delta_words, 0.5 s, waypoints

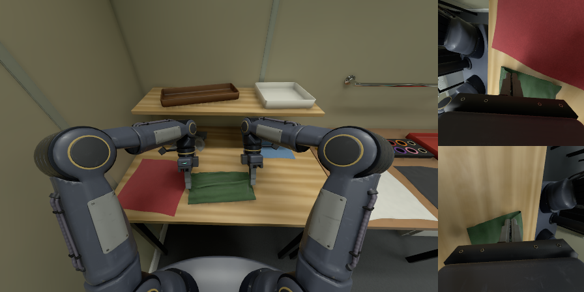R 136 505 342, 3 84 -54, 5 -54 -84, 2. L -121 505 325, 3 84 -54, -5 54 84, 2. Base. Head 0 42. Camera 550, 0 67 74, 100 0 0

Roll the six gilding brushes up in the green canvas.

R left 2 down 11 away 3 tipaway 0 open 3 L right 2 down 11 away 4 tipaway 0 open 3 B500500500 E500500
